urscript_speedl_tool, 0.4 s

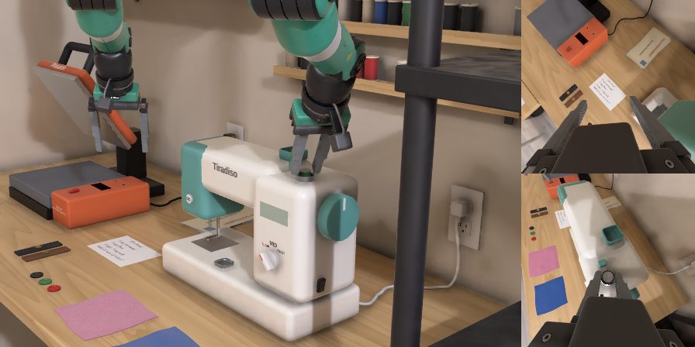R 74 313 1136, -12 81 58, 98 0 20, 25. L -275 353 1428, -3 91 40, 100 2 3, 80. Base. Camera 598, 0 28 96, 100 0 0

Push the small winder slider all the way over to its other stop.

speedl(in_tool([0.009, 0.000, -0.011, -0.01, 0.00, -0.01]), a=5) # right
rq_move(146) # right
speedl(in_tool([0.000, 0.000, 0.000, 0.00, 0.00, 0.00]), a=5) # left
rq_move(0) # left
set_base([0.000, 0.000, 0.000])
